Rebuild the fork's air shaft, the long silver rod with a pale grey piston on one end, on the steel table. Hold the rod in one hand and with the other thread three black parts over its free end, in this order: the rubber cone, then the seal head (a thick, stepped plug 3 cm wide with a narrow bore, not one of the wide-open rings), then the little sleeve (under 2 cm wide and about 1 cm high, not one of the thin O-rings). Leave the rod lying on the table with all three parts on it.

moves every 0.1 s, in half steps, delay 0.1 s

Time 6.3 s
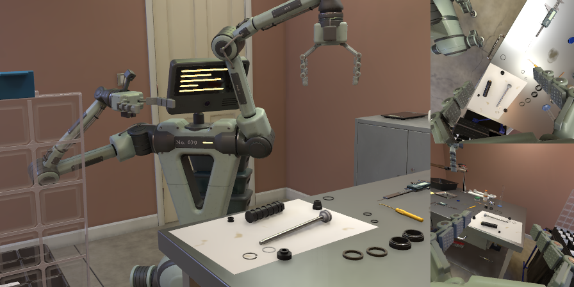C511 R455537576572507431430501428116e353594626 L573525564500600500596500472116e508495609

hold
L498502497500504500500
L496506493500512500493
L490512485500524500500
L485518476498538501485
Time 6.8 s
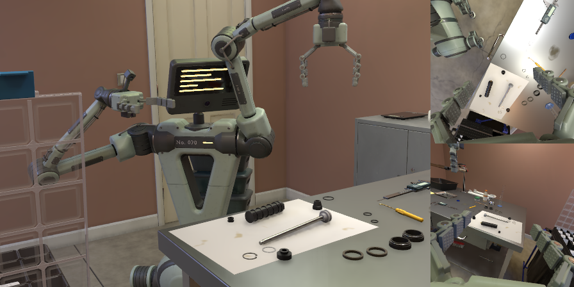C511 R455537576572507431430501428116e353594626 L572527562500600500593500463116e507495609

L482526467498554501500
L477532458497566502478e495504496
L474536453497574502500e498502497
L471538452497576502489e505496504
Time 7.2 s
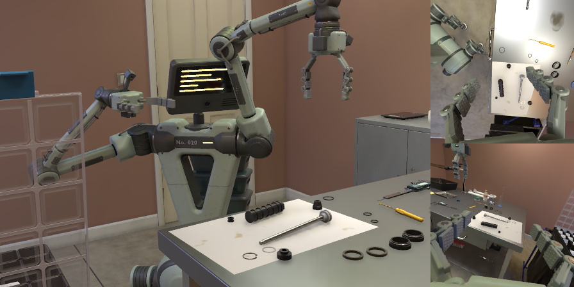C511 R455537576572507431431501428116e353594626 L567534553498600499564500423093e507495609

L472538454495578503500e512492509
L471536452492578502488e517492509
L471536452492578502500e513496499
L471538452492576502488e505504488
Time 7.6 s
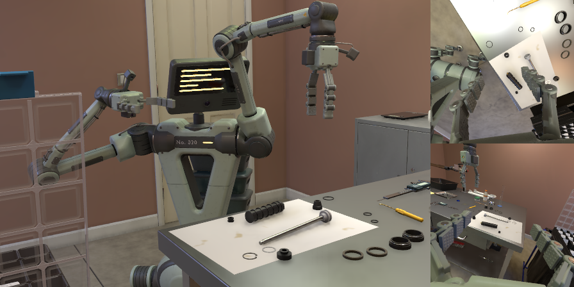C511 R455537576572507431431501428116e353594626 L560542542495600496509497400076e510494609

L473538451489576501500e495510478
L473538451488578502489e496510477
L471536452488578502500e498508476
L471536452487576501489e498510476
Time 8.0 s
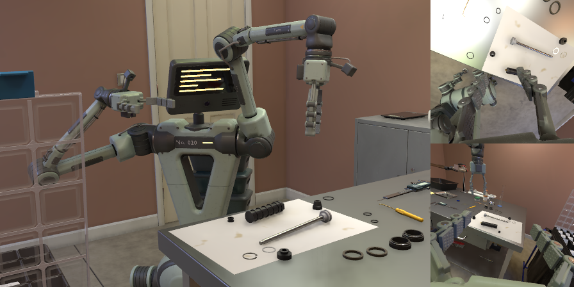C511 R455537576572507431431501428116e353594626 L554551531490599493451489414060e509496604

L471536452486576499500e494512473
L471538452486576499489e497512474
L473538451483578498500e499512473
L473536451481576499491e499514473
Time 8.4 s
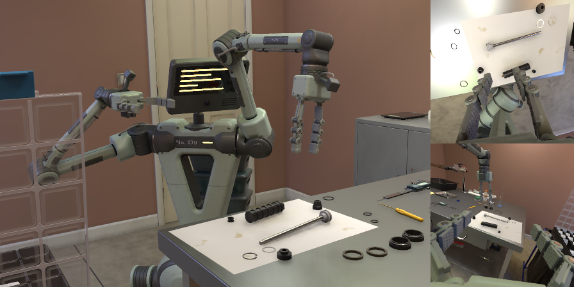C511 R455537576572507431430501428116e353594626 L548559520486598489411482458044e509499598

L471536452481576499500e502512474
L471538452480576497496e504512475
L471538452477576496500e504514475
L471536452477574495500e502516474
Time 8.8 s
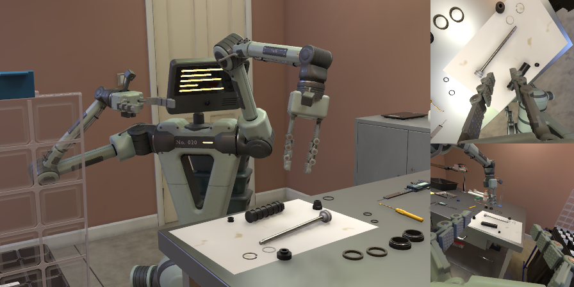C511 R455537576572507431430501428116e353594626 L541568509479597484403482517035e510502591

L472536454477572495500e497520470
L473536455477570495500e502518471
L478532460477562495500e504516475
L482524467482552496500e499516478
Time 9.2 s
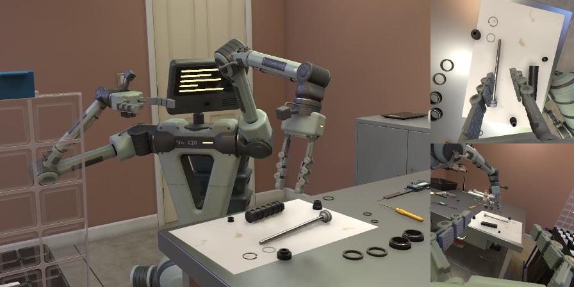C511 R455537576572507431430501428116e353594626 L535576499474594480425493566035e510506585

L485516476486536496500e500510484
L492510486490522499500e503504494
L497506495496512500500e503502498
L499502498
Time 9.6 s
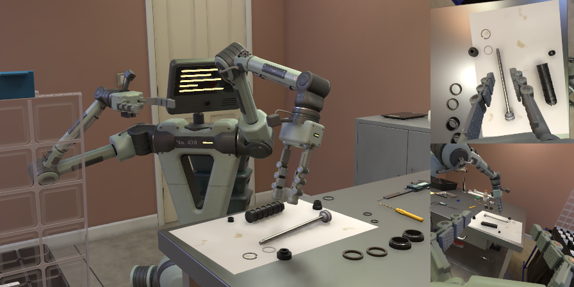C511 R455537576572507431431501428116e353594626 L533578496471593479440500580035e510508582

hold
hold
L499508498
L498522497
L496538493e488516486
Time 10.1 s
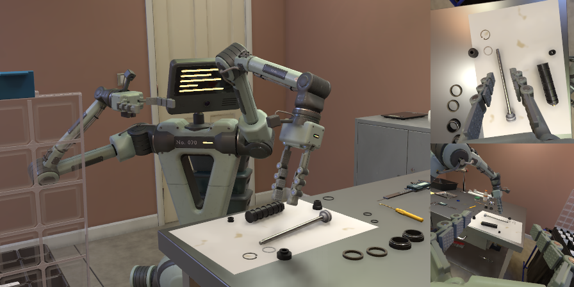C511 R455537576572507431431501428116e353594626 L533580495471593479440500580035e510509582

L497548490499500498496e479526479
L497552490e484524479
L498546492500500500488e493518483
L498536497
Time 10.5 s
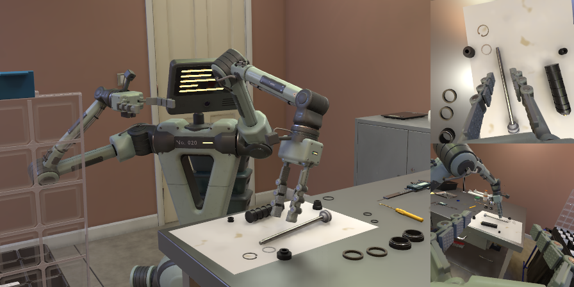C511 R455537576572507431431501428116e353594626 L532590493472593479440500580034e507513577

L499528498500500500489
L499516498
L500510500
hold
